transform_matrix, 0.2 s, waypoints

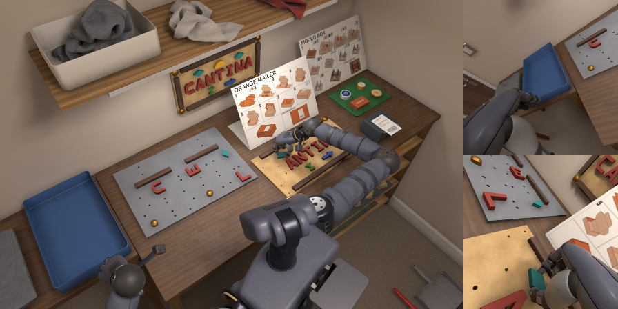R 407 -521 29, 0 0 -100, 96 29 0, 12, tips 15 28 124, 15 66 125, 6 45 63, -10 42 56, -22 42 51. L 360 300 253, 0 0 -100, -100 0 0, 96, tips 15 12 123, 21 -106 124, 4 -106 125, -13 -107 122, -28 -104 102. Base. Camera -139 368 1246, 45 -46 -76, -74 -67 -3
right matrix: -0.291 0.957 0.001 0.407 0.957 0.291 -0.001 -0.521 -0.001 0.001 -1.000 0.029; gripper: 0.012; thumb: 0.015 0.028 0.124; index: 0.015 0.066 0.125; middle: 0.006 0.045 0.063; ring: -0.010 0.042 0.056; little: -0.022 0.042 0.051
left matrix: -0.003 -1.000 -0.002 0.360 -1.000 0.003 -0.001 0.300 0.001 0.002 -1.000 0.253; gripper: 0.096; thumb: 0.015 0.012 0.123; index: 0.021 -0.106 0.124; middle: 0.004 -0.106 0.125; ring: -0.013 -0.107 0.122; little: -0.028 -0.104 0.102
base: 0.000 0.000 0.000

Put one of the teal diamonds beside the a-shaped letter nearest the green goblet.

right matrix: -0.291 0.957 -0.020 0.407 0.957 0.291 -0.005 -0.521 0.001 -0.021 -1.000 0.034; gripper: 0.015; thumb: 0.015 0.026 0.124; index: 0.015 0.068 0.125; ring: -0.011 0.041 0.057; little: -0.021 0.042 0.050
left matrix: -0.003 -1.000 -0.002 0.360 -1.000 0.003 -0.002 0.300 0.002 0.002 -1.000 0.253
